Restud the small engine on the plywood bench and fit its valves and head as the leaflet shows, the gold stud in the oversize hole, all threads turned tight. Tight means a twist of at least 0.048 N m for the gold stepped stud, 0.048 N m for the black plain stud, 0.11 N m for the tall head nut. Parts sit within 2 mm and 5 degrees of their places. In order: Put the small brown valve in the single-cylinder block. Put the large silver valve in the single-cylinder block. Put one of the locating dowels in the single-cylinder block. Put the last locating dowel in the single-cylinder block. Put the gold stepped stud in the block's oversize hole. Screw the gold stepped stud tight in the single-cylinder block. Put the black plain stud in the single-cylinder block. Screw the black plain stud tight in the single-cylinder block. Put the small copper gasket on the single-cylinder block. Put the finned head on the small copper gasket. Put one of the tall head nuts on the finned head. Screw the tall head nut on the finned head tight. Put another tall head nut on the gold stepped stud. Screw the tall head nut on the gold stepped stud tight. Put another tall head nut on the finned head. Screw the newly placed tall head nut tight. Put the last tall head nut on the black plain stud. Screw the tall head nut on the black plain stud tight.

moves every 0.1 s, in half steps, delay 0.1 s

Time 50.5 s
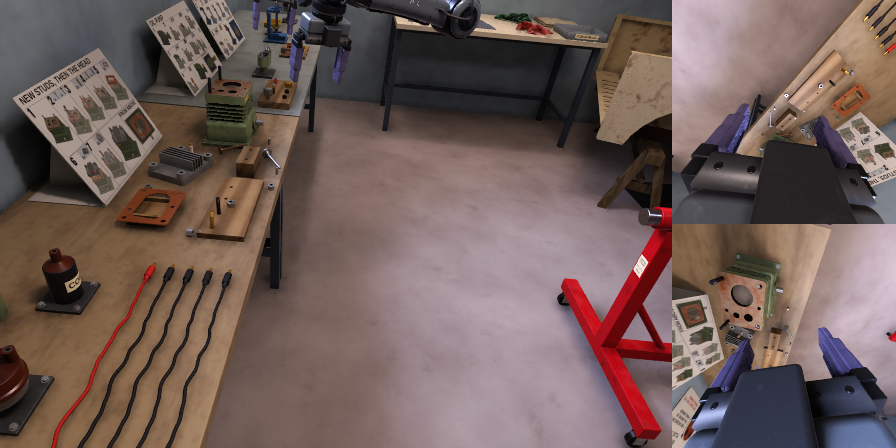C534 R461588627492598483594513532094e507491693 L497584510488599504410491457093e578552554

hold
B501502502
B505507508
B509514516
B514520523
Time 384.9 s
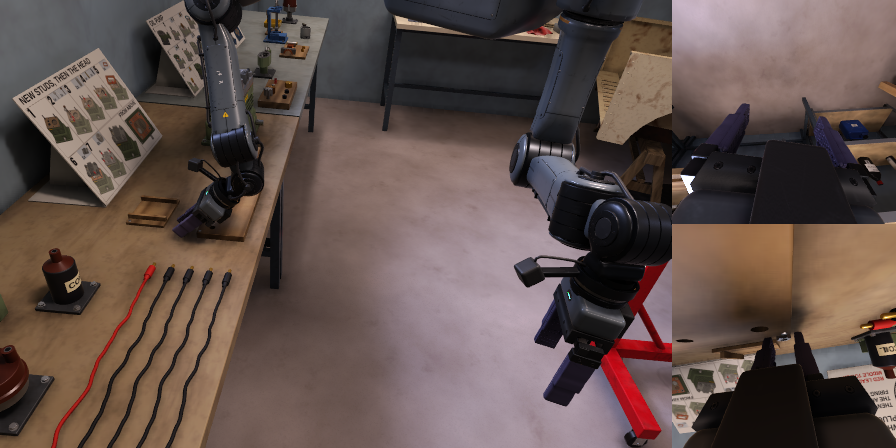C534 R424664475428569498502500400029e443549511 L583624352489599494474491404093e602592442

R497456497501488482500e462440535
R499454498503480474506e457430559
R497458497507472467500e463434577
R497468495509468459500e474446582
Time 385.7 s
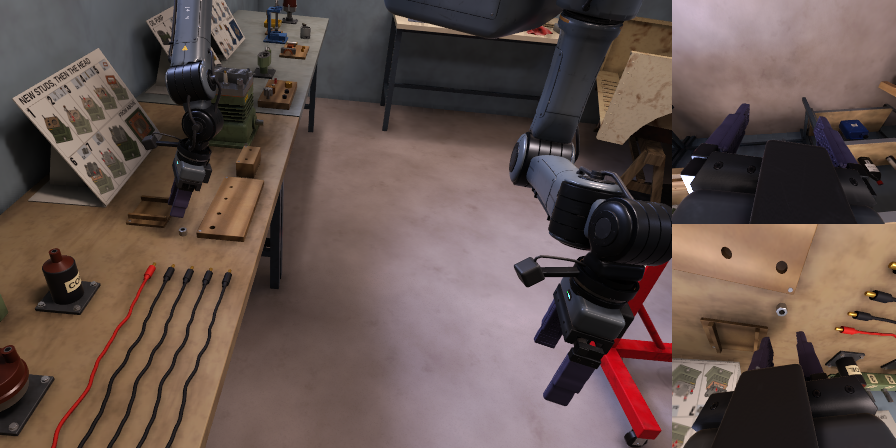C534 R424653474475596491541503409035e433530530 L582624352489599494474491404093e602592442

R509528505516482463500
R509526506512488470500
R509524505508494479500
R505518503505498489500
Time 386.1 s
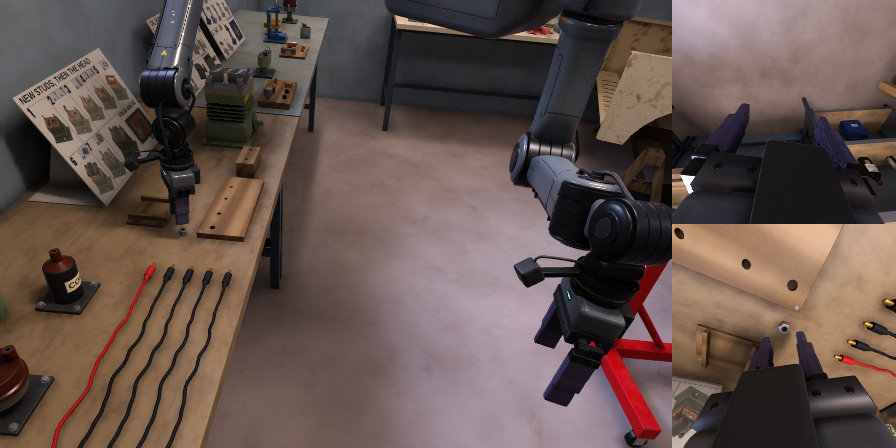C534 R425659475498600499551500414035e434533524 L582624352489599493474491404093e602592442

R504508501
R500502500
R500500500500500500500
R500500500
R500502500500498500491
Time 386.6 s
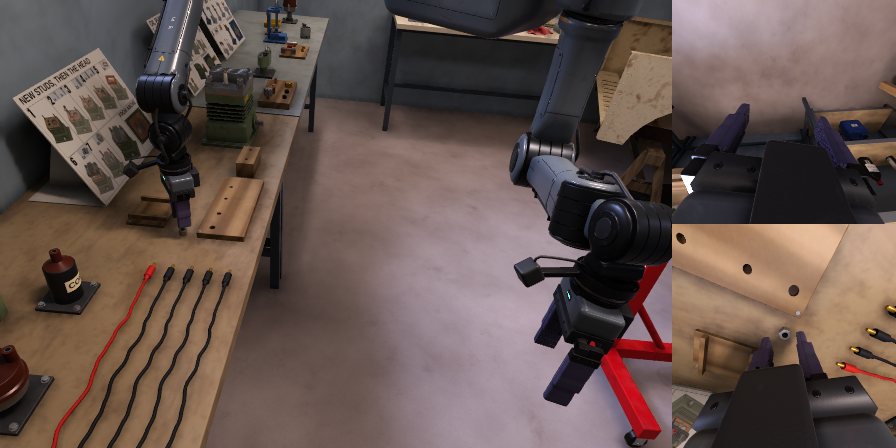C534 R426660475500600500551500414035e434534523 L583624352489599493474491404093e602592442

R500510500500496500500
R501520498500494500500
R501528498500494500500
R500532500500494500500
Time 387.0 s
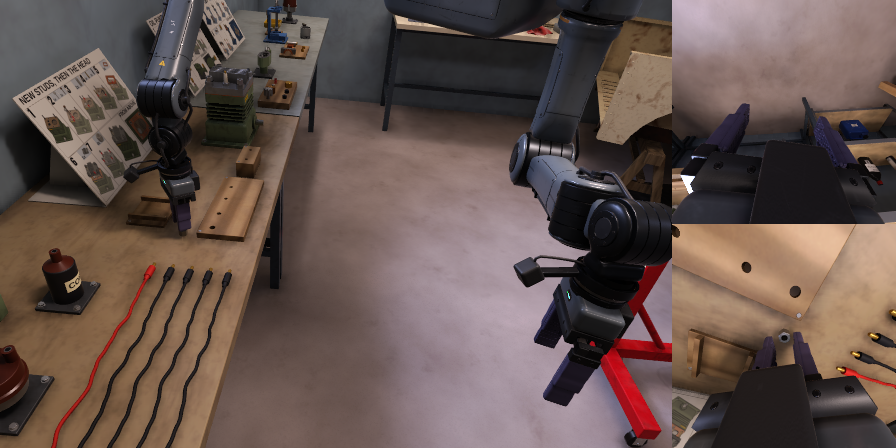C534 R426664475500600500555500416026e435536520 L583624352489599493474491404093e602592442

R500526500
R500516500
R500506500
hold
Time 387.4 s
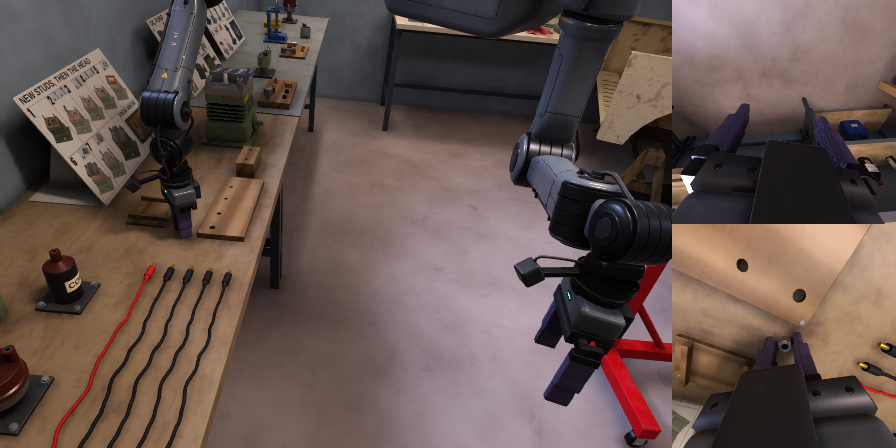C534 R426668475500600500556500417026e436539519 L583624352489599493474491404093e602592442

hold
R500500500500500500473
hold
hold
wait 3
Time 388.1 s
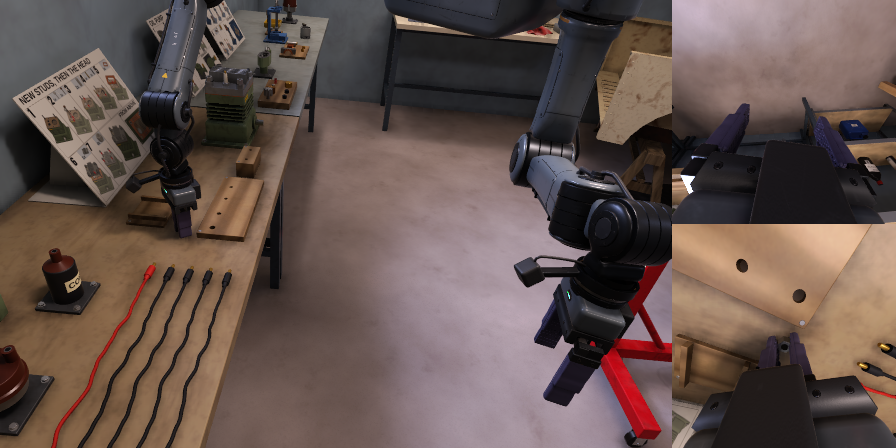C534 R426668475500600500556500417016e436539519 L583624352489599493474491404093e602592442

hold
hold
R498492499
R498480499
R494464507497500505500
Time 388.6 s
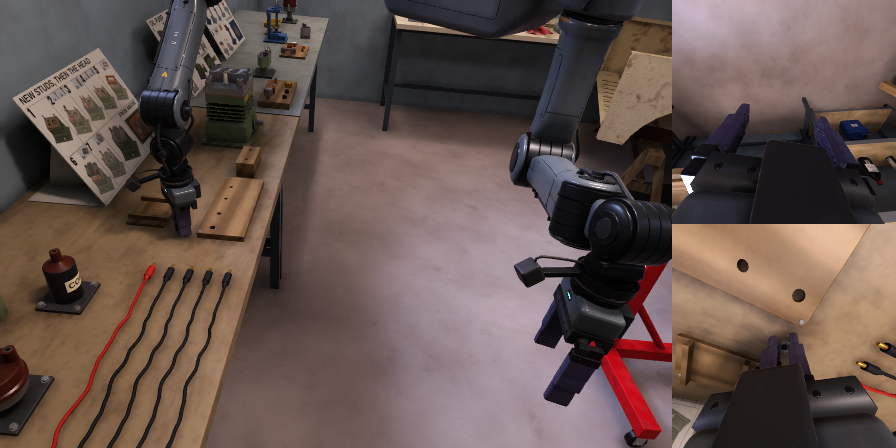C534 R426666475500600500556500417016e436537520 L583624352489599494474491404093e602592442

R489450520495500511500
R486436538493500519500e480446573
R484426552489500526500
R484424568487500532500e503456629
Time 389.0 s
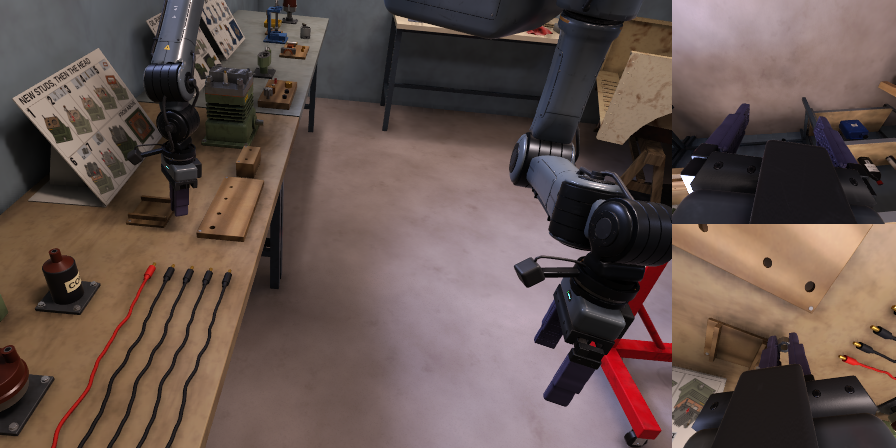C534 R423652482486599494556503417016e432527536 L582624352489599494474491404093e602592442

R486426583490500537500
R491432595495500536500
R496436600500500533500e545472628
R501442606507498527500
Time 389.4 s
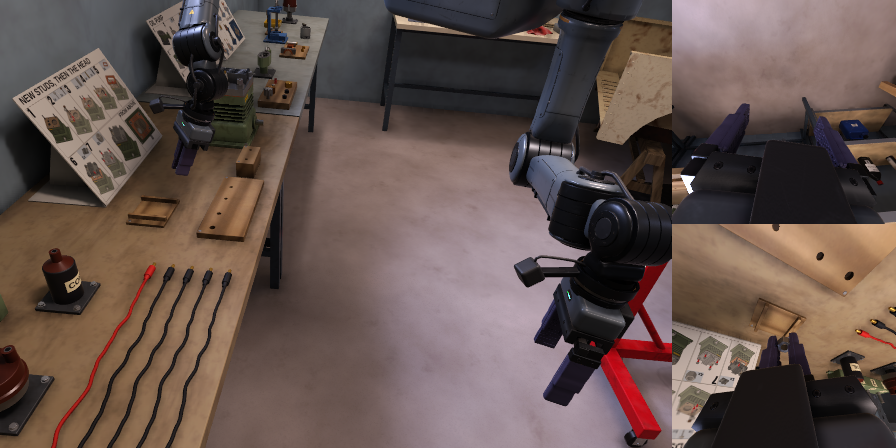C534 R421636502460591489554514417016e438519566 L582624352488599494474491404093e602592442

R504446611513496520500
R506452611517494513500
R511456615523492508500
R515460616526488503500
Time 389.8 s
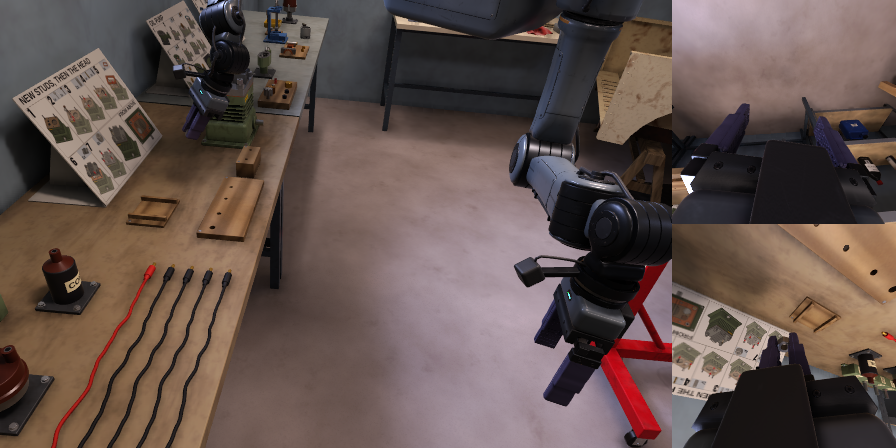C534 R423625527451587499555530422016e453511588 L583624352488599494474491404093e602592442

R516462618529486499500
R516464618530486496500
R519466617531486494500e582462551
R519468617529484493500e579460546
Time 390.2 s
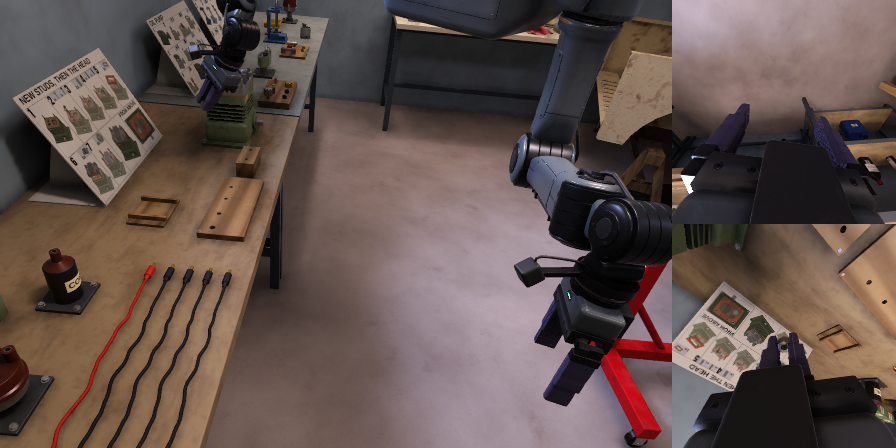C534 R426616553452587513564545438016e471503602 L582624352489599494474491404093e602592442

R519470617529482491500e574454534
R521472617530482489500e564452523
R521474617528482489500e560450516
R521478617526482486500e555452511
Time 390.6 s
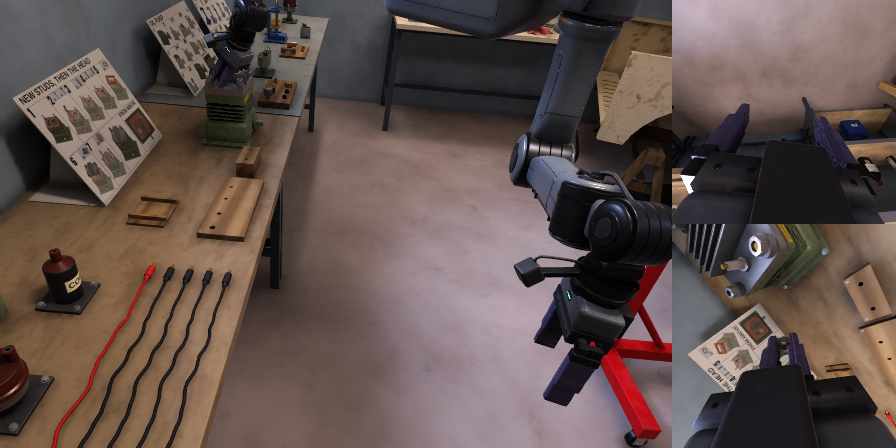C534 R431610580456586526575551458016e486492608 L583624352489599494474491404093e602592442

R523480618523484483500e548454505
R523484616514484479500e545456502
R521488615507484475500e534458497
R522496611496488470500e522468495
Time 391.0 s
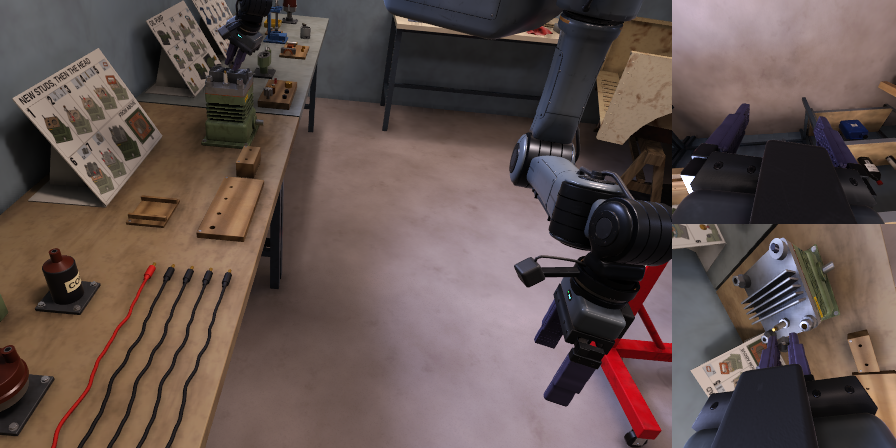C534 R436607606467589531587542475016e496482608 L583624352489599494474491404093e602592442

R524504604483492464500e507484496
R521512591474494466500
R518520573469496469500
R511528551470500473500
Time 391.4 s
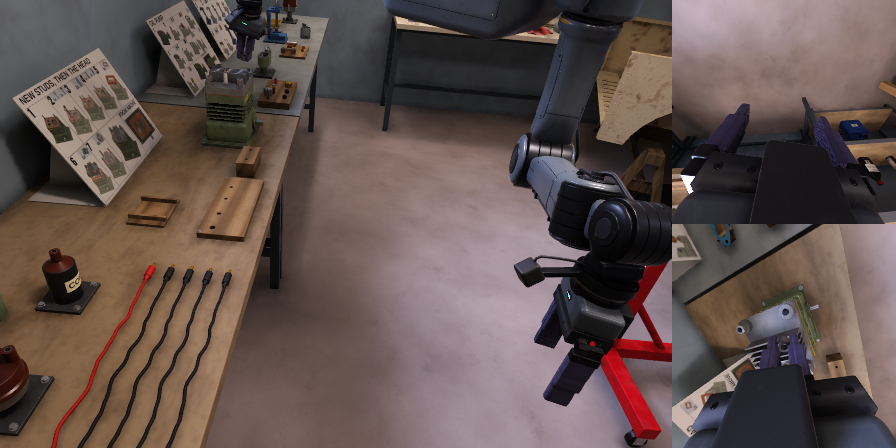C534 R441609626490599513596513475016e494481608 L583624352489599494474491404093e602592442

R506530533477500479500
R502524515487500488500
R500518506493500494500
hold
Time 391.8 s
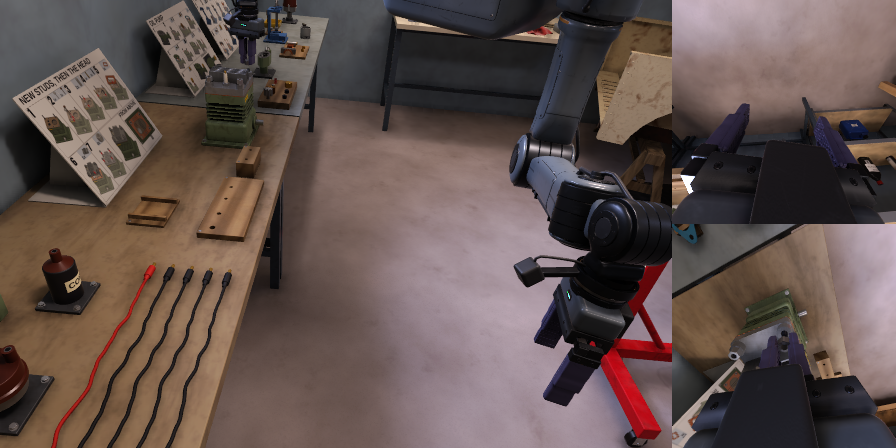C534 R441615631500600500597500474016e486487607 L583624352489599493474491404093e602592442

R500502500
hold
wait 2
R500504500
R500508500
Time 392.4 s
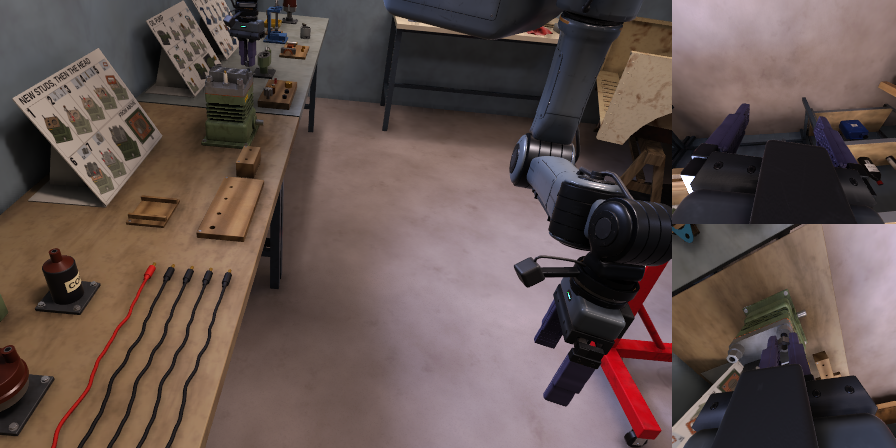C534 R441615631500600500597500474016e486488607 L583624352489599493474491404093e602592442

R500510500
R500510500
R498510499
R498508499
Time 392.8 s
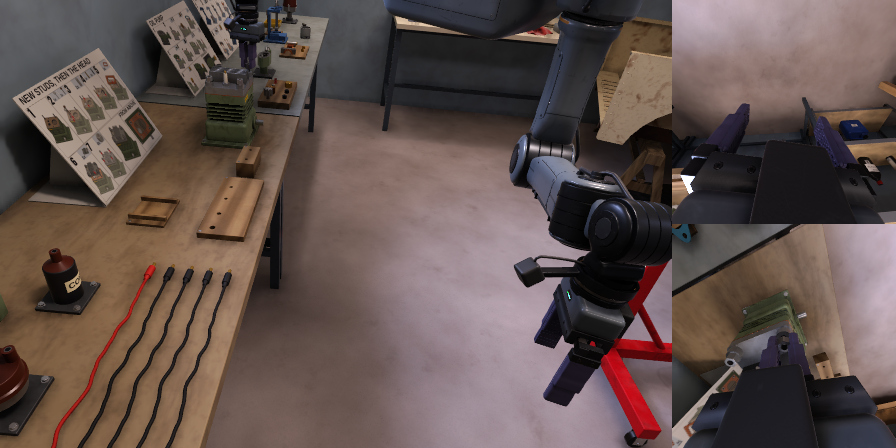C534 R442617631500600500597500474016e485489607 L583624352489599493474491404093e602592442

R500500500
hold
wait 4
R500500500500546500500
R500500500500594500500e529520514
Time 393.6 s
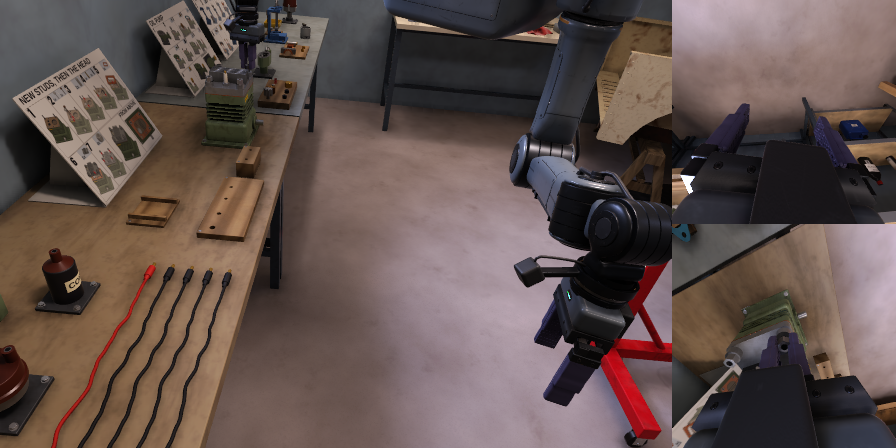C534 R442617631500600500595500469016e486490607 L583624352489599493474491404093e602592442

R500500500500608500500
R500500500500608500500e535528516
R500500500500606500500
R500500500499608502500
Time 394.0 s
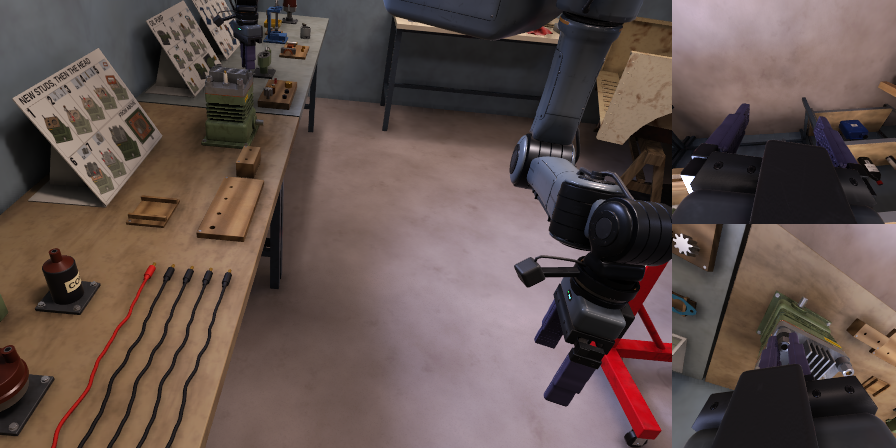C534 R442618631501600500541500409016e493496611 L583624352489599493474491404093e602592442

R500500500500608500500e534536513
R500500500500606500500 Le500500500
R498500499500606500500
R498500499500608500500
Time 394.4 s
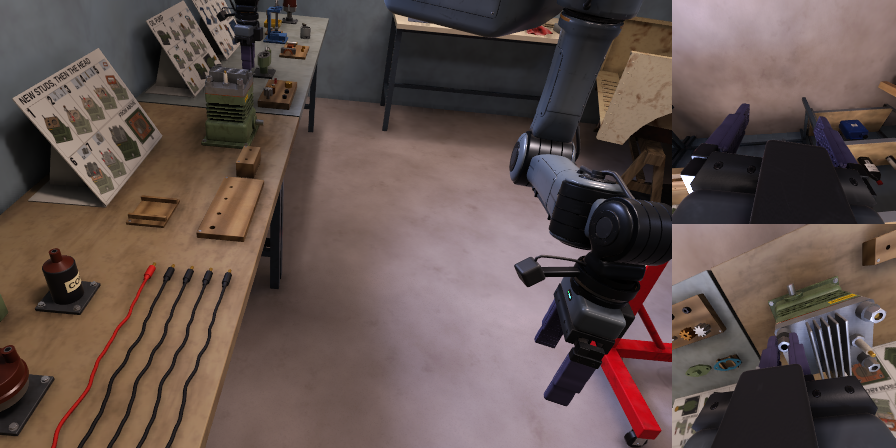C534 R442618631500600500461500408016e499505613 L582624352489599494474491404093e602592442

R498500499502608501500
R498500499500608500500
R498500499500608500500e521538499
R498500499500608500500
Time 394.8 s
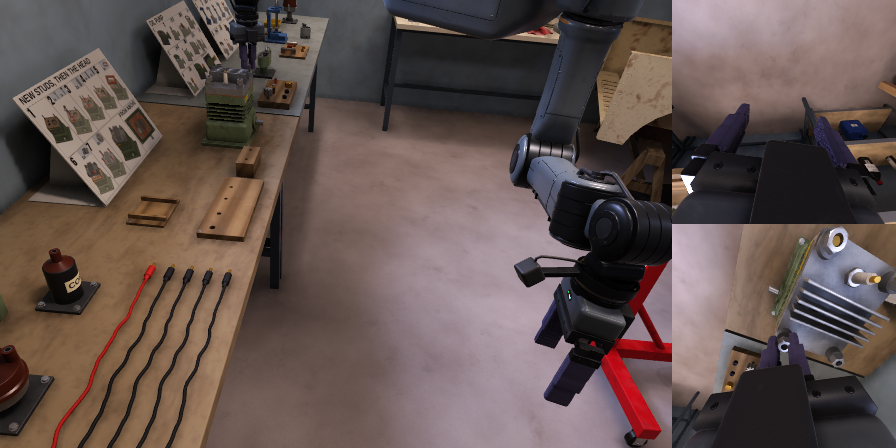C534 R442618631500600500405500468016e503512613 L583624352489599493474491404093e602592442

R498500499500608500500
R500500500500608500500e506522500
R500500500500608500500e504508499
R498500499500606500500e500506500
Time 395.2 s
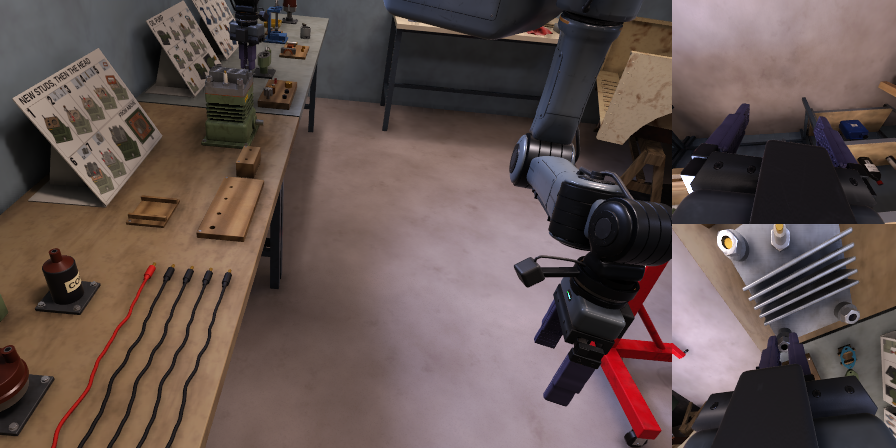C534 R441618631500600500413500549016e505517613 L583624352489599493474491404093e602592442

R498500499500608500500e496502501
R500500500500608500500e500496500
R500500500500608500500e500502500
R500500500500608500500e500502500
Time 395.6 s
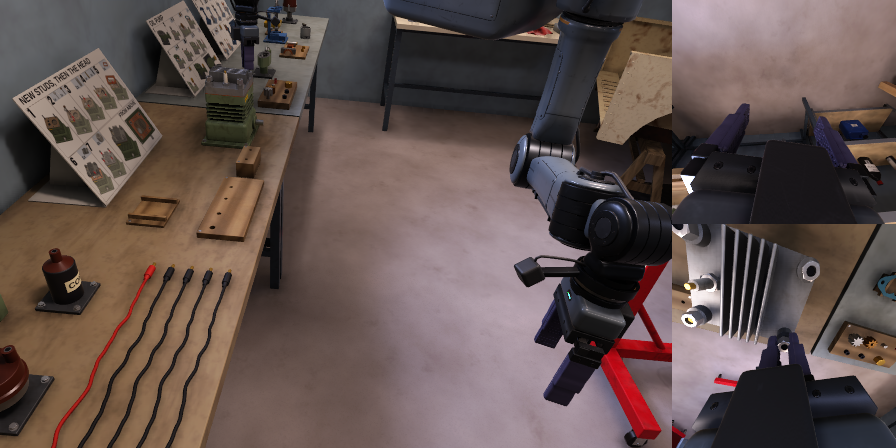C534 R441618631500600500478500598016e505518613 L583624352489599493474491404093e602592442

R500500500500608500500e496496501
R500500500500608500500e496498501
R500500500500608500500e502500499
R500500500500608500500e502500499
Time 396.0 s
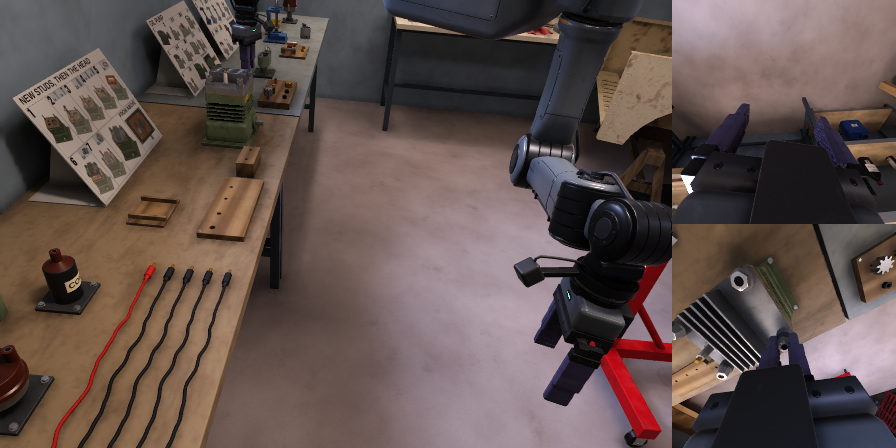C534 R441618631500600500558500582016e505518613 L583624352489599494474491404093e602592442

R500500500500608500500e502506499
R500500500500600500510
R500500500500562500500
hold
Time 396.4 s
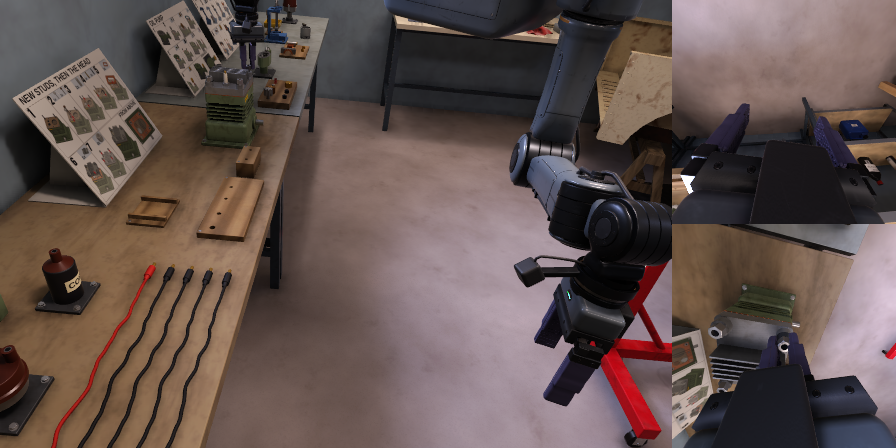C534 R441618631500600501598500519016e506520613 L583624352489599494474491404093e602592442

hold
hold
R500500500500500500500
R500500500500492500500
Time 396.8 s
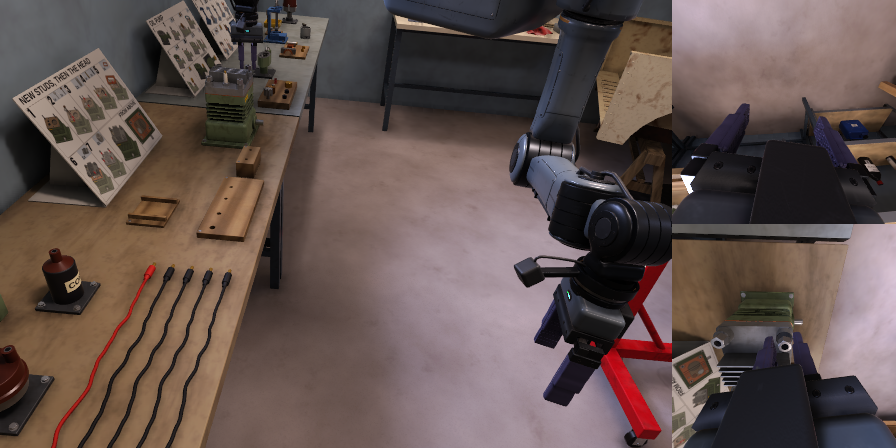C534 R441618631500600501599500516026e506520613 L583624352489599494474491404093e602592442

R500500500500454500500
R500500500500412500500
R500500500500396500500
R498500499500394500500
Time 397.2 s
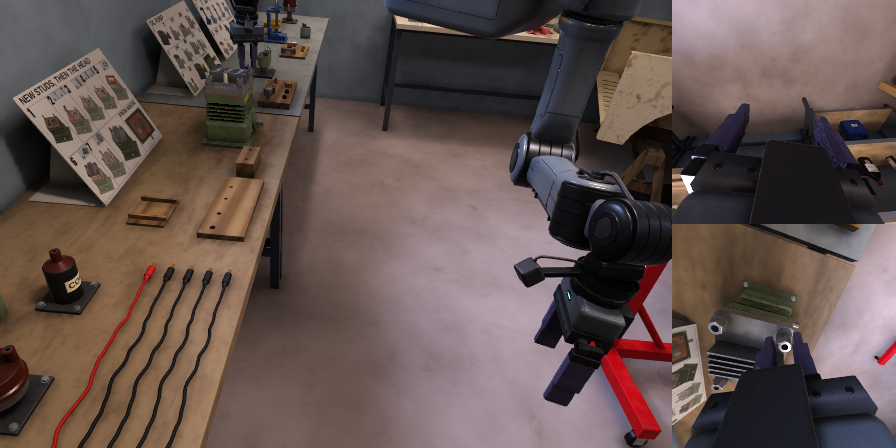C534 R441618631500600501582500558026e504514613 L583624352489599494474491404093e602592442

R498500499500392500500
R501498498500392500500
R501498498500392500500e483466495
R500500500500392500500
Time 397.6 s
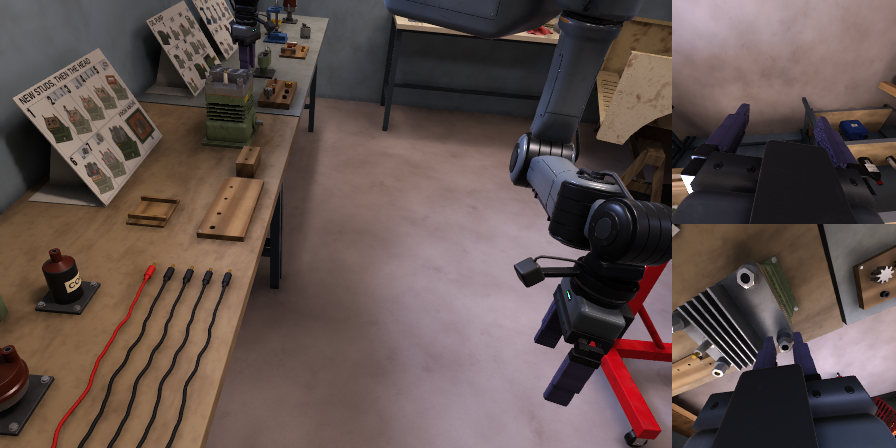C534 R441618631500600500512500599026e500506613 L582624352489599494474491404093e602592442

R500500500500392500500
R502500501500392500500
R500500500500392500500
R500500500500392500500e473472491
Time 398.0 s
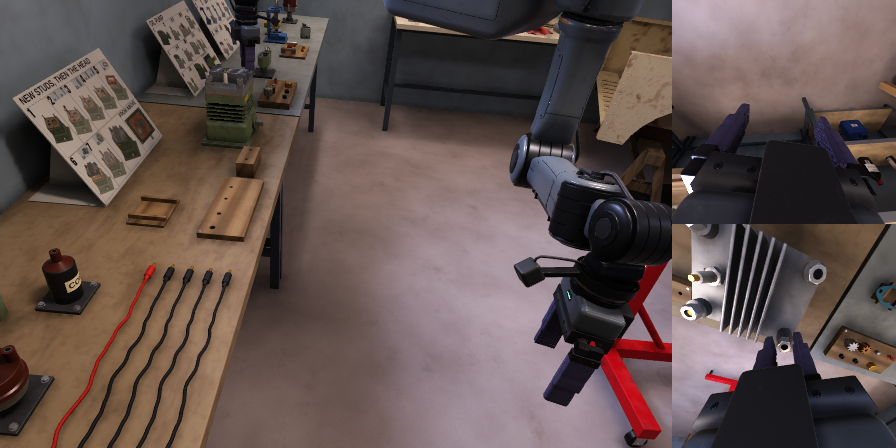C534 R441618631500600500434500575026e494498611 L583624352489599493474491404093e602592442

R500500500500392500500
R502500501500394500500
R500500500500394500500
R500500500500392500500
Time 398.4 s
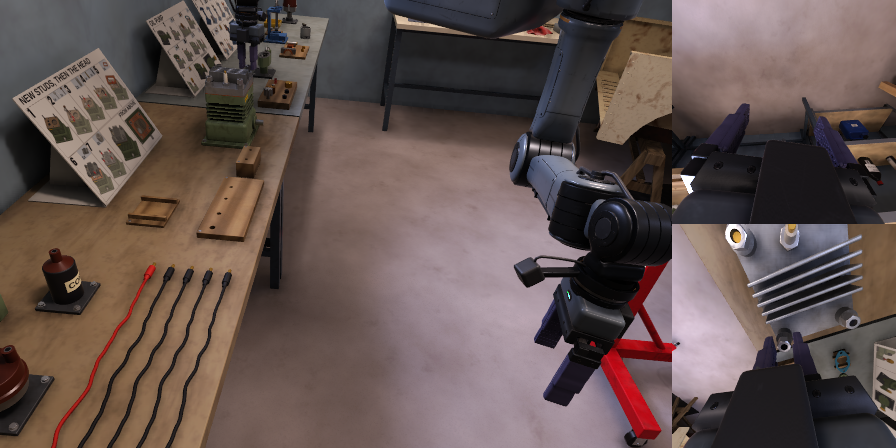C534 R441618631500600500400500502026e487491608 L583624352489599494474491404093e602591442

R500500500500392500500e473480485
R500500500500392500500
R500498500500392500500
R500498500500394500500
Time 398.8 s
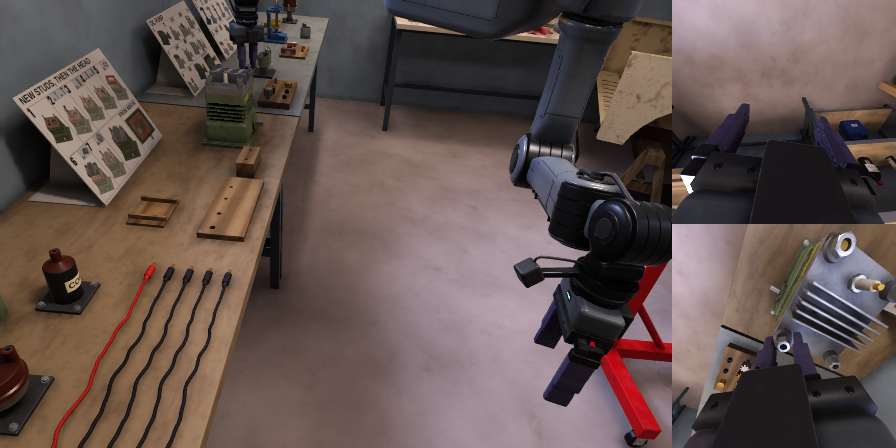C534 R441618631501600500432501427026e480486604 L583624352489599493474491404093e602592442

R498500499499394502500
R500500500500392500500e474488483
R500500500500392500500
R500500500500392500500
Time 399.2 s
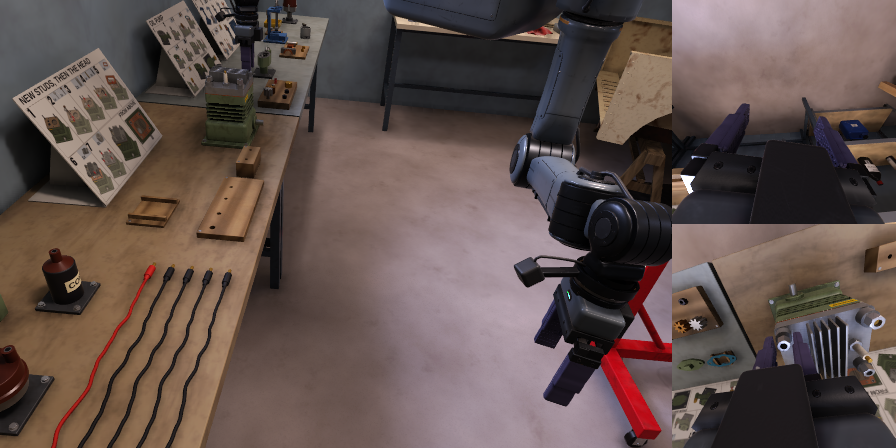C534 R441618631500600500509500400026e473484600 L583624352489599493474491404093e602592442

R500500500500392500500
R500500500498392499500
R500500500498394499500e477500484
R499500502500394500500
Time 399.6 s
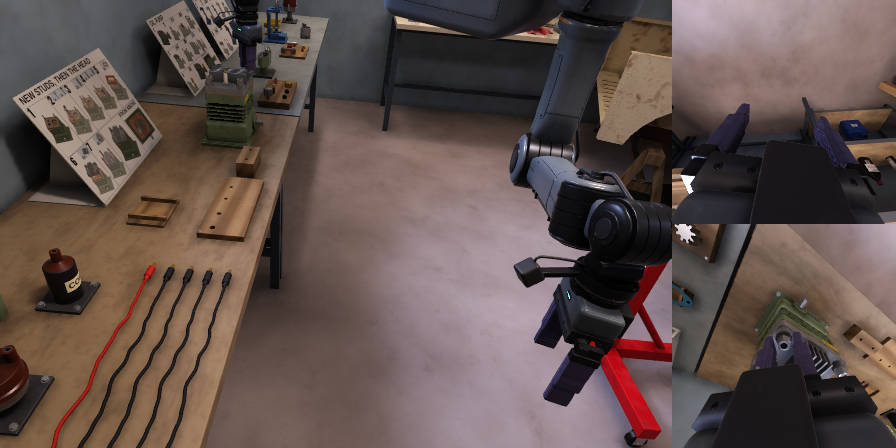C534 R441618631500600500580500440026e467483595 L582624352489599494474491404093e602592442

R500500500500392500500
R500500500500400500500
R500500500500440500500
R500500500500480500500
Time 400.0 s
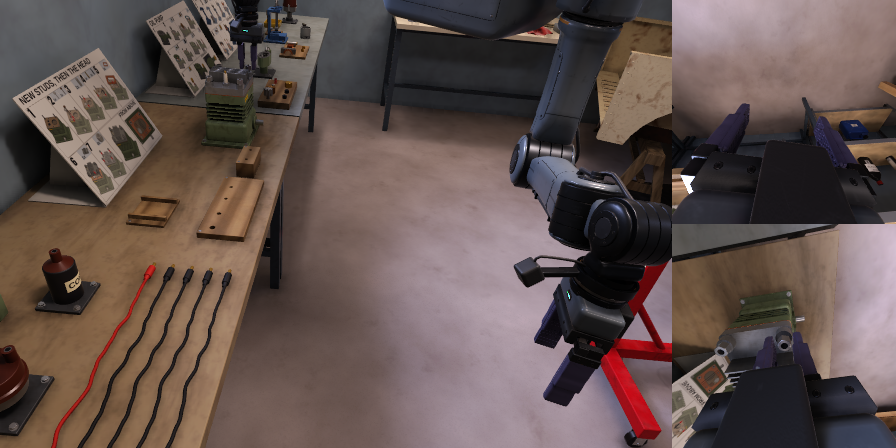C534 R441618631500600500599500512026e462484592 L582624352489599493474491404093e602592442

hold
hold
R500500500500502500474
Re507500506
